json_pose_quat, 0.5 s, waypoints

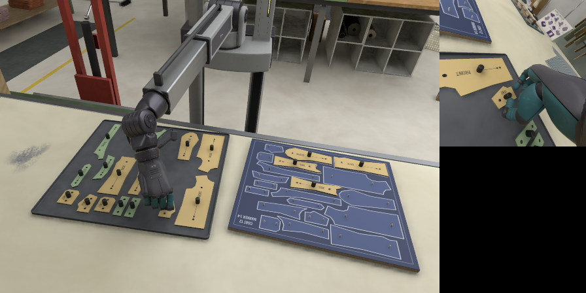R 908 -49 27, 0 0 -100, 83 56 0, 8, tips 18 28 104, 18 67 105, 7 36 86, -9 31 78, -18 33 70. Base. Camera 1451 154 685, -78 -8 -62, -14 99 4
{"arm": {"position": [0.908, -0.049, 0.027], "rotation": [0.000, 0.471, 0.882, 0.000], "gripper": 0.008, "thumb": [0.018, 0.028, 0.104], "index": [0.018, 0.067, 0.105], "middle": [0.007, 0.036, 0.086], "ring": [-0.009, 0.031, 0.078], "little": [-0.018, 0.033, 0.070]}, "base": [0.000, 0.000, 0.000]}

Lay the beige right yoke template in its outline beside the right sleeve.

{"arm": {"position": [0.908, -0.047, 0.013], "rotation": [0.000, 0.472, 0.882, 0.000], "gripper": 0.000, "thumb": [0.018, 0.034, 0.104], "index": [0.019, 0.061, 0.104], "little": [-0.018, 0.032, 0.070]}}
